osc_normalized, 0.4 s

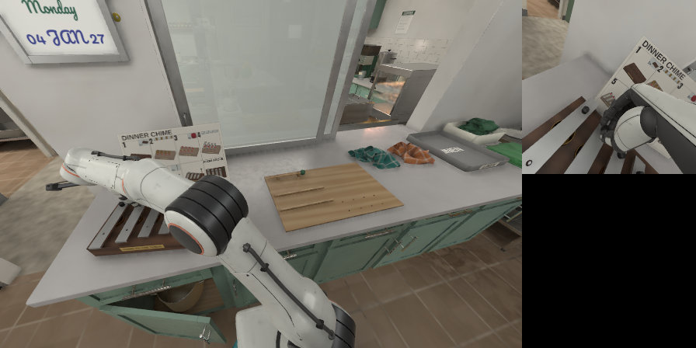R 600 532 1033, -1 0 -100, 100 10 -1, 6, tips 21 51 177, 34 79 178, 8 78 178, -14 61 79, -31 59 72. Base. Camera 25 140 1563, 75 -17 -64, -21 -98 0

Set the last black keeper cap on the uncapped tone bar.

[-0.004, -0.009, -0.004, 0.000, 0.000, 0.000, 1.00, 0.000, 0.000, 0.000, 0.000, 0.000, 0.000, 0.000, 0.000, 0.000, 0.000, 0.000, 0.000, 0.000, 0.000, 0.000, 0.000, 0.000, 0.000]
